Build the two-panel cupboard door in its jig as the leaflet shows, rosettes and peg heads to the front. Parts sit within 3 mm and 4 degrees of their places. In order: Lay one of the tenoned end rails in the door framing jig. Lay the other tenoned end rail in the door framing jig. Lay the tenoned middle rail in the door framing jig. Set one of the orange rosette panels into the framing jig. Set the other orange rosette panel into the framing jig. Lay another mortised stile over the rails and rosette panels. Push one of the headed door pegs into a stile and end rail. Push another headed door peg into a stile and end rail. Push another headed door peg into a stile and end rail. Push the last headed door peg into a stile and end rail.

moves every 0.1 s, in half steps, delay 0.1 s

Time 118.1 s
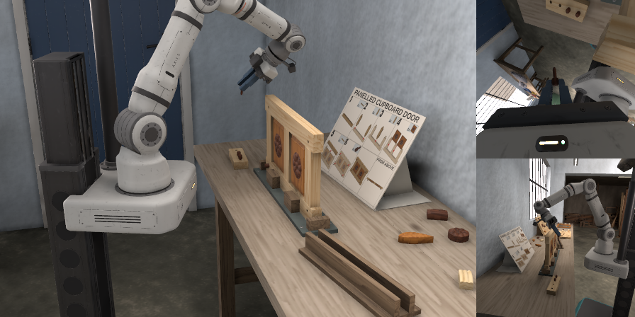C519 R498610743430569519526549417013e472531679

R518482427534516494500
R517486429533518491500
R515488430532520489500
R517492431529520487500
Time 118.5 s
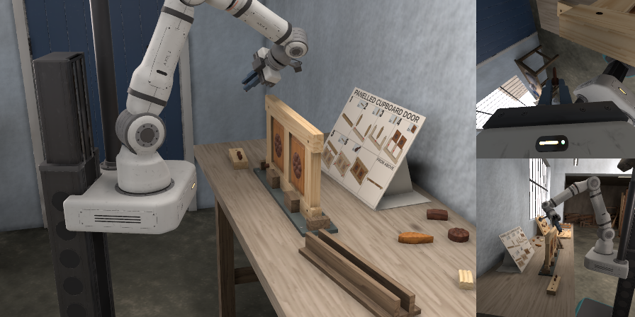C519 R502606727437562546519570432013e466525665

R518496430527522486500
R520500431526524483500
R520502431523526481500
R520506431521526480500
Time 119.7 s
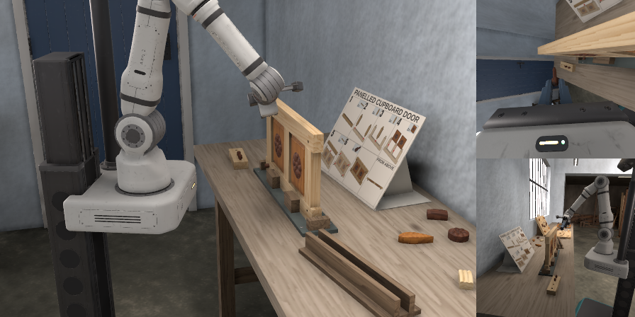C519 R515611683501545589524587456013e450519644

R524540416501534479500
R526548413498534480500
R524552408495534481500
R523558405491532483500
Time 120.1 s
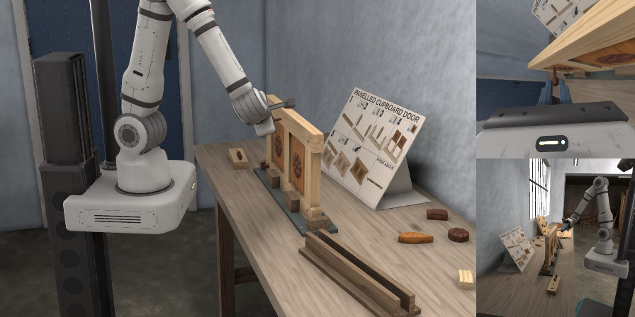C519 R520619665529542586526583451013e453520638

R523564405490530485500
R522572406489528487500
R520578410489526491500
R515586419490522494500
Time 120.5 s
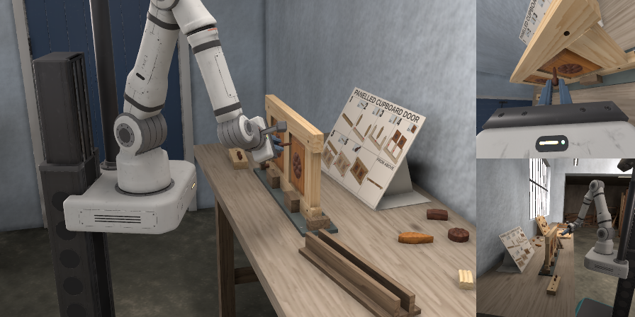C519 R525632646552542575523577441013e462525626

R513592431489518496500
R509600445492514498500
R507604460494508499500
R507602481496506500500
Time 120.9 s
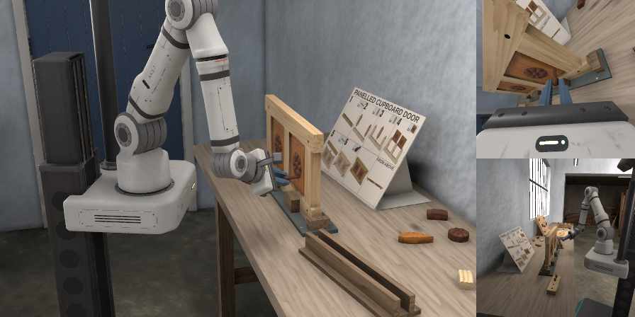C519 R527648632562544565518572434013e473536609

R508588498
R513562510
R513536513499500502500
R510514511
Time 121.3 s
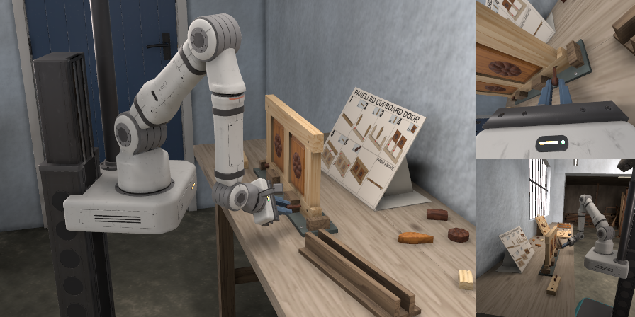C519 R529668629565545562516571432013e486550598

hold
hold
hold
hold
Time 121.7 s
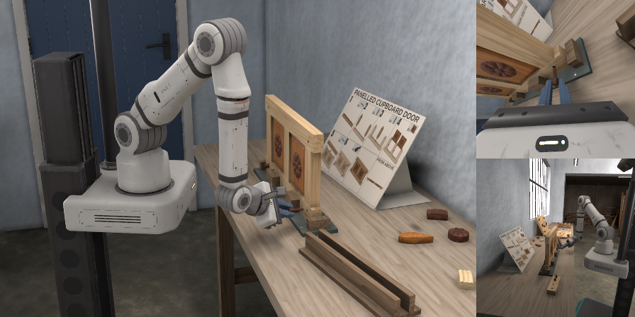C519 R531671630564545562516571431013e488552599

R499506506
R498512515
R497516521
R499514521
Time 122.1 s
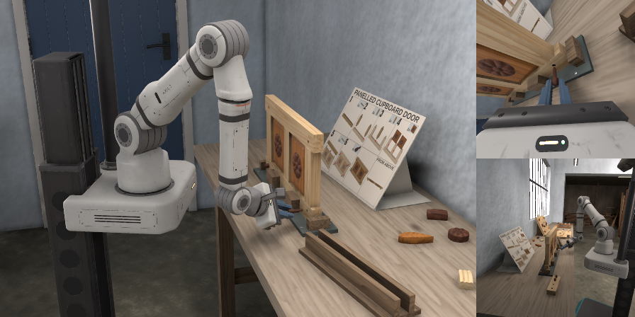C519 R531672632564545562516571431013e489553598

R502510513501498498500
R508504507
R512500503
R514498504
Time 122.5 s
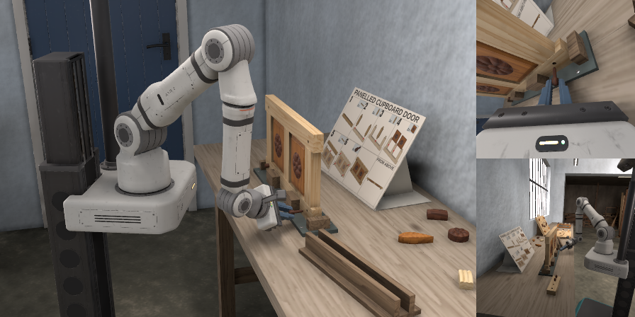C519 R532674635564545562517571432013e492556599

R516500505
R517500503
R512500503
R509498501
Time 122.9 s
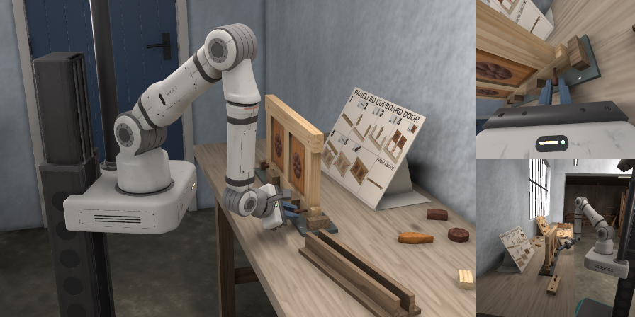C519 R535674635564545562517571432013e494556601

R508498502
hold
hold
hold
R512500503
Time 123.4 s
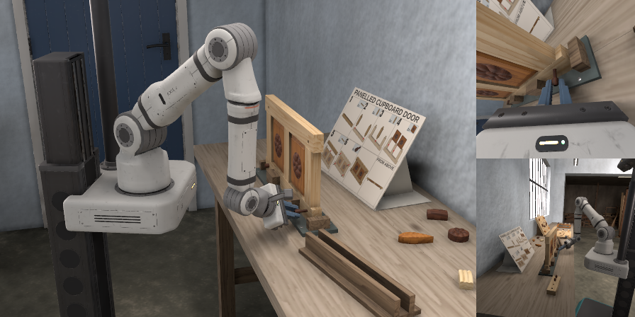C519 R535674636564545562517571432013e494555602

R519500504
R528500507
R533498508
R531498507
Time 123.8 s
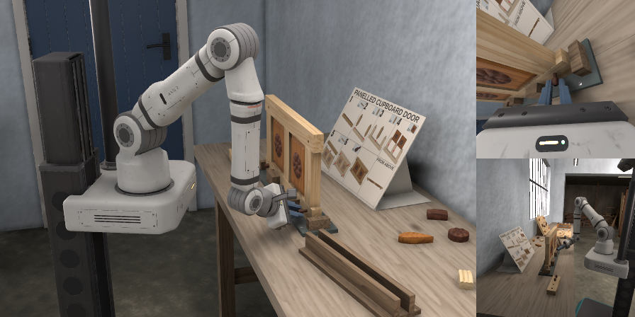C519 R538674636564545563517571432013e495555603

R526498506
hold
hold
R506498501499502497500
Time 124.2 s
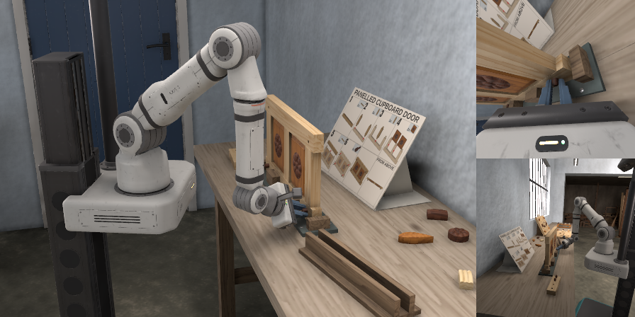C519 R541674637563545563517571432013e496555605

R500498500499502497517
R498498499
hold
R498500499
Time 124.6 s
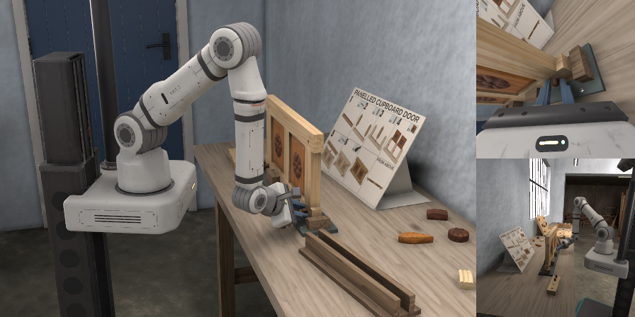C519 R541674637564545562517571431023e496555605

hold
hold
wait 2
R481496496
R460492493501500503500
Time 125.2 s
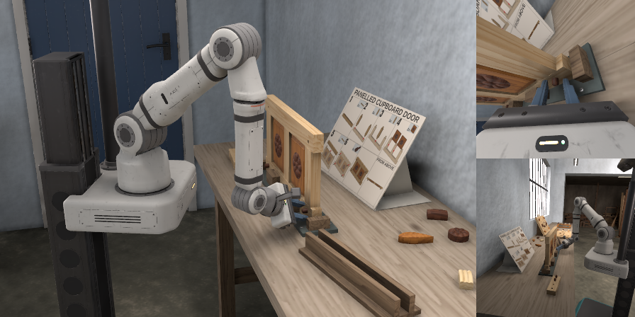C519 R540674637564545562517571431030e496556604

R444488497503502506500
R442490508507502511500
R449492523514506520500
R457496537517506526500
